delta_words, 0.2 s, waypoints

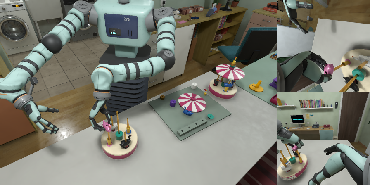R -313 511 420, 68 70 23, 30 2 -95, 81, tips 13 -10 103, 18 89 104, 3 90 105. L -121 536 416, 47 84 -26, 76 -24 60, 20, tips 12 -21 105, 19 -54 105, 5 -52 105. Base. Camera 711, 2 65 76, 100 -2 0

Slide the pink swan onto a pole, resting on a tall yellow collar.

R right 0 tipaway 0t500500500i500500500m500500500 L right 1 down 2 tipaway 0 close 15t501494499i500504499m500503499 B500500500
